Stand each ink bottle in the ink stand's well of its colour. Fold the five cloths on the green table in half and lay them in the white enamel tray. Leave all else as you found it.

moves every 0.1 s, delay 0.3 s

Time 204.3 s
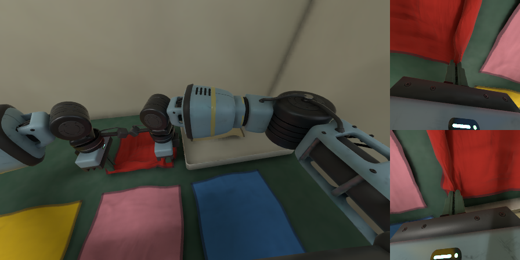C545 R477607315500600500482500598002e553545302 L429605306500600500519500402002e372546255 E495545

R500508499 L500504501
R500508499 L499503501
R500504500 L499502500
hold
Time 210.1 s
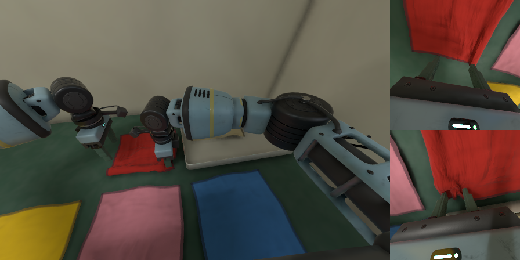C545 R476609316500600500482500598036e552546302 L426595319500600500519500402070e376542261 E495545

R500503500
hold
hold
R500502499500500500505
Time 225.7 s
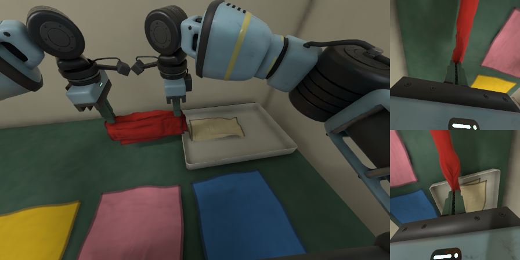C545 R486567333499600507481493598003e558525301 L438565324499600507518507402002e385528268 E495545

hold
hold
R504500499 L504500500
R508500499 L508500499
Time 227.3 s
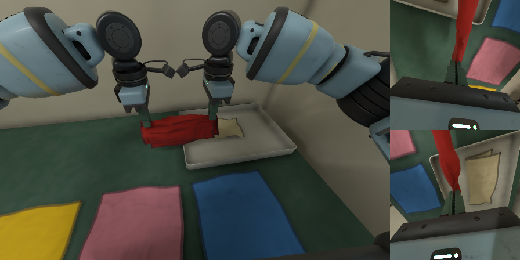C545 R515569330500600498481502598003e583528300 L467566321500600497518497402002e403528280 E495545

R532499496497500499500e523500491 L532500495497500499500
R531500496497500499500e523496489 L531500496497500499500
R529501496497500499500e522493488 L529501497497500500500
R527502496496500499500e518497490 L527502497497500500500
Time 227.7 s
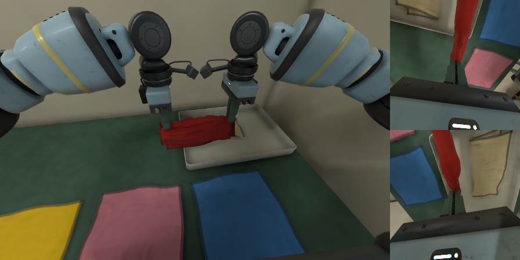C545 R530569328501600493482507598003e595529297 L481566319502600493518492402002e414528285 E495545

R524502497496500499500e515501492 L524502497497500499500
R521505498496500499500e513503493 L521504497497500499500
R519505498496500499500 L519505498497500499500
R518505499496500499500 L518506498496500499500
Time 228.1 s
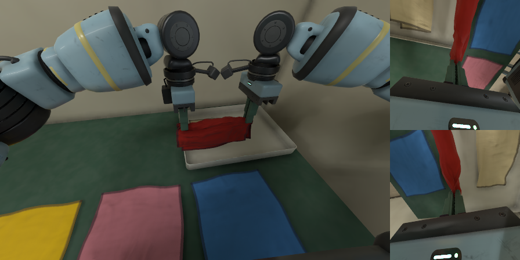C545 R542569327502599488482512598003e605528292 L494566318502599488518488402002e426527288 E495545

R515506499497500500500 L515507499497500499500
R512508499498500500500 L512508499498500500500
R507510500498500499500 L507509499498500500500
R503511501 L503511500
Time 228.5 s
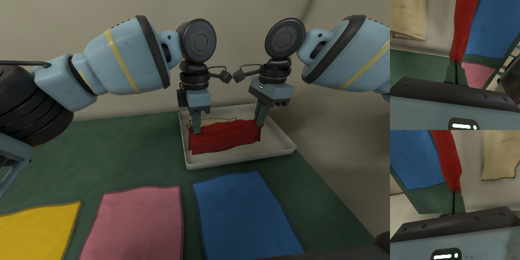C545 R551571326503598483482518597003e610530290 L502569317503598483518482403002e434529290 E495545

R501512502499500500500 L501512502499500499500
R500512503499500500500 L500512503
R499511505 L499511505499500500500
R498509506 L499510506e502500500
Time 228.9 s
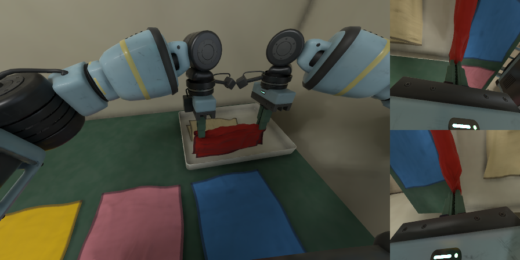C545 R553576326504598480482520596003e611532289 L505573317504598481518480404002e437532290 E495545

R498508508 L498509508e502500500
R499508510 L498507510
R498508511 L498507510
R498508511 L498508510
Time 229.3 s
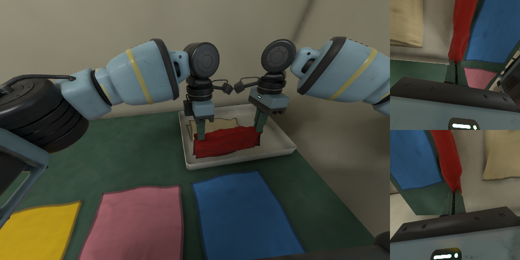C545 R553580329504598480482521596003e610534290 L505578319504598479518479404002e438534290 E495545

R498508510 L498508510
R498507510 L498508510
R499507510 L498508510
R498508510e493500504 L498508510
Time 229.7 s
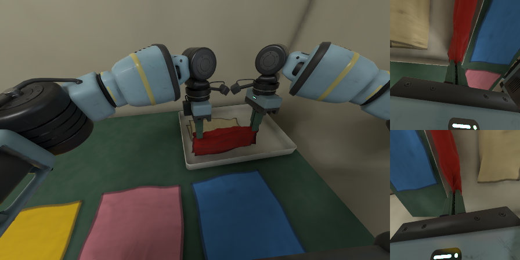C545 R552584333504598480482521596003e608536292 L504581324504598479518479404002e439536291 E495545

R498508510 L498508510
R498507510 L499508510
R498508510 L499507510
R498508510 L498508510
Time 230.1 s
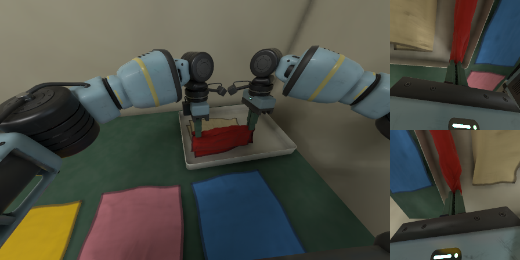C545 R551587338504598480482521596003e604536294 L503584329504598479518479404002e441537291 E495545

R499507509 L498507509
R499506508 L499506507
R499504506 L500504505
R499502503 L499503503
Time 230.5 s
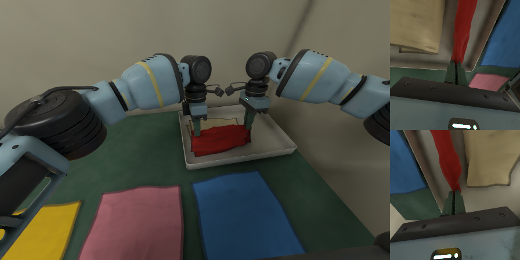C545 R550590342504598480482521596003e601538295 L502588333504598479518479404002e444539291 E495545

R500501501
hold
R500500500
hold
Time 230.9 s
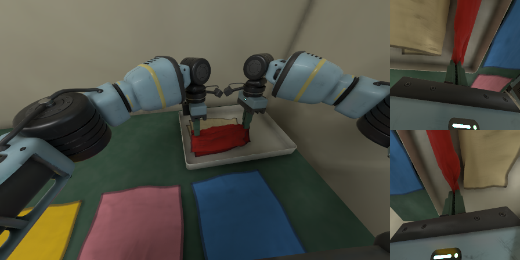C545 R550592344504598480482521596003e599539296 L502589335504598480518479404002e446540291 E495545

L500500501
R500501501 L500501502
R499502503 L500502503
R499505506499500500500 L499505505
R499507508 L498507508501500501500
R499507510499500500500 L498507510502500501500
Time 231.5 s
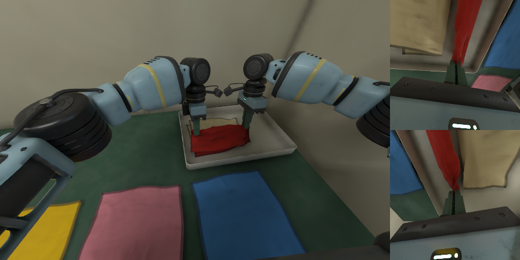C545 R550592344504598480482521596003e599539297 L502589335504598480518479404002e447540291 E495545

R498507510 L498507510502500500500
R498508510 L498508509502500500500
R498508510 L498508510502500500500
R498508510 L499508510502500501500
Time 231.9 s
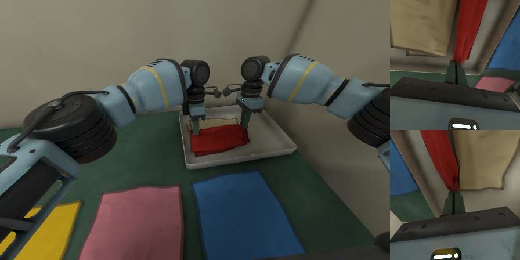C545 R550595348504598478482522596003e595540298 L501592339503598481518481404002e449541290 E495545

R498509510 L499509509503500501500
R499509510 L499509509503500500500
R498508509 L498509509503500500500
R498508509 L498508509503500501500
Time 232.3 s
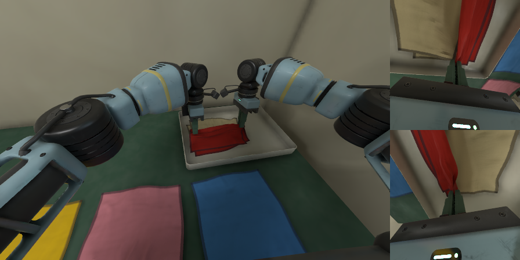C545 R549598352504598478482522596003e590542300 L500595343503599484518484403002e453543290 E495545

R499509508 L499508508503500501500
R499508507 L499508507503500500500
R499507506 L499507506503500500500
R499505505 L499505505
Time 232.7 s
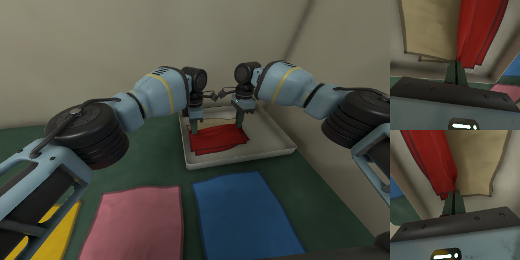C545 R548602356504598478482522596003e585544301 L499599347502599488518488402002e455545290 E495545

R500504503499500500500 L500504503502500501500
L500502501
hold
hold
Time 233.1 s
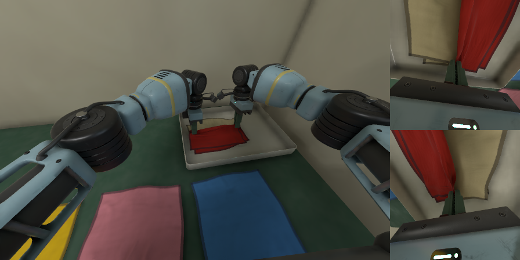C545 R548605359504598478482522596003e581546302 L499602350502600492518492402002e457546289 E495545

R500500500 L500500500
hold
hold
hold
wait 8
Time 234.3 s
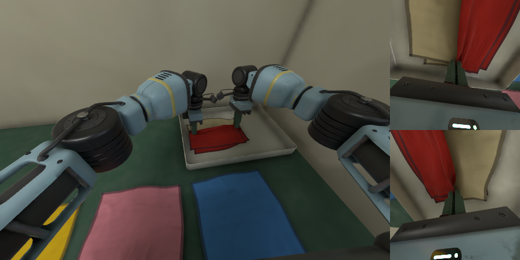C545 R547606359504597478482523596003e580546302 L499603350501600493518493402002e456546289 E495545

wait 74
R500500500500500500528 L500500500500500500528
hold
hold
hold
hold
R500499501501500500500 L500500501
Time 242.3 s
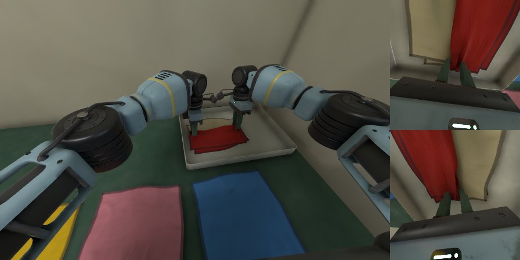C545 R547606359504597478482523596029e580546302 L499603350501600493518493402030e456546289 E495545

R499499503502500500500 L499499503502500500500
R499497507504500501500 L499497506504500500500
R498496510506500501500 L498496510505500501500
R498494510508500501500e507492499 L499494511506500501500
R498492510509500502500 L499492510507500501500
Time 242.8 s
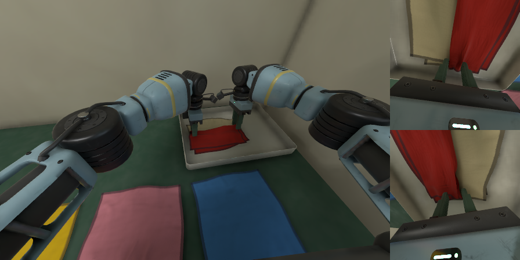C545 R547605360504598479482521596031e580546302 L499603350501600494518494402030e456546289 E495545

R499488507509500502500 L498489508508500501500
R499486504510500502500 L499486505508500501500e485487503
R498482501510500502500 L498483501507500501500
R498480497508500501500 L497480497505500501500
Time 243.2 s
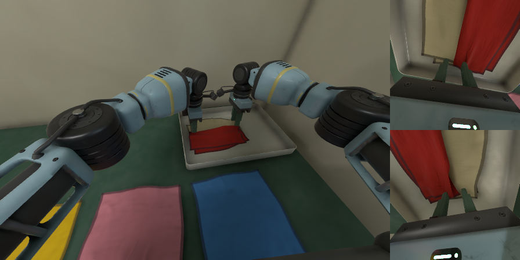C545 R546603364502599490482510598031e583544302 L498600355500600503518503402030e455544290 E495545

R496479494507500501500 L496478495503500501500
R494477492507500501500 L494477493502500500500
R494477490506500501500 L494477491502500500500
R494477490505500501500 L494478491
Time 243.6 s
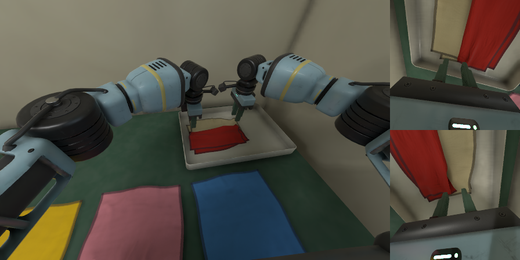C545 R546596365499600504481496598031e591540299 L497593355498599513518514403030e447539291 E495545

R496482492504500501500e508489496 L496482492
R497488495503500501500 L497488495500500500500
R498494498 L498494498
L499498499
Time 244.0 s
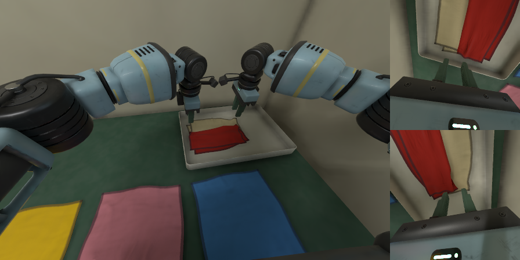C545 R543586361498599514481486597031e598536297 L495583352497599517518517403030e440533290 E495545

R500500500500500500500
hold
hold
B499501500
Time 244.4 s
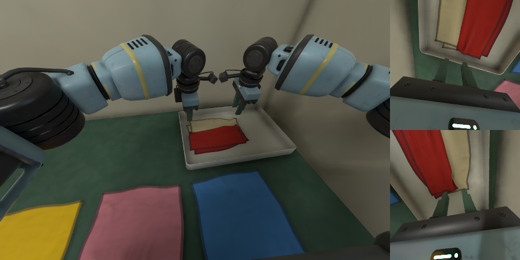C545 R542583359497599517482483597031e599534296 L494580350497599517518517403030e438531290 E495545

B498505501
B496511503
B494517504
R498499499 B492521505
B490525506
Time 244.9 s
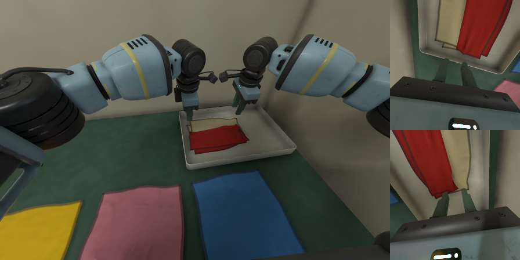C545 R542583359497599517482483597031e599534296 L494580350497599517518517403030e437531290 E495545

B488529507
B487532508
B487534508
B486535508
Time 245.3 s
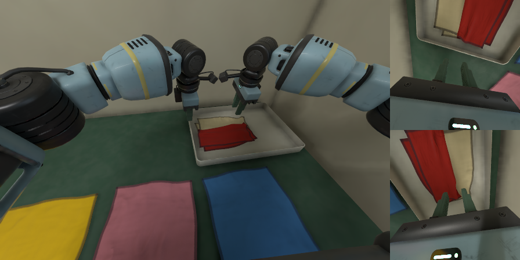C545 R542583359497599517482483597031e599534296 L494580350497599517518517403030e438531290 E495545

B486536508
B486535509
B486534509
B487532508
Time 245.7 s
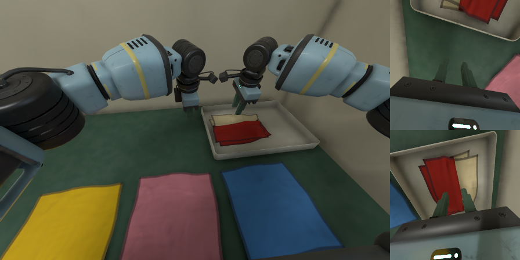C545 R542583359497599517482483597031e599534296 L494580350497599517518517403030e438531290 E495545

B488530507
B490526506
B491522505
B493518504
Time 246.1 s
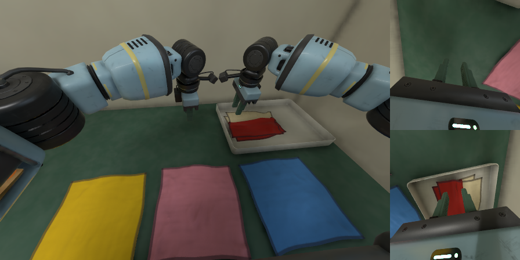C545 R542583359497599517482483597031e600534296 L494580350497599517518517403030e438531290 E495545

B495513503
B497507502
hold
hold
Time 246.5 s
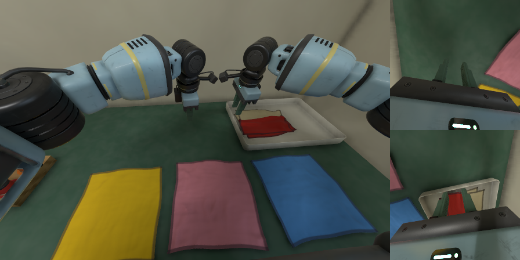C545 R542583359497599517482483597031e600534296 L494580350497599517518517403030e438531290 E495545

hold
hold
hold
hold
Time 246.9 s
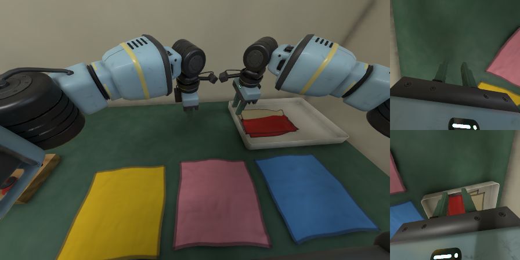C545 R542583359497599517482483597031e599534296 L494580350497599517518517403030e438531290 E495545

hold
R497501497 L497501497
R494501493 L494501494
R489502488499500500500 L489502489499501500500
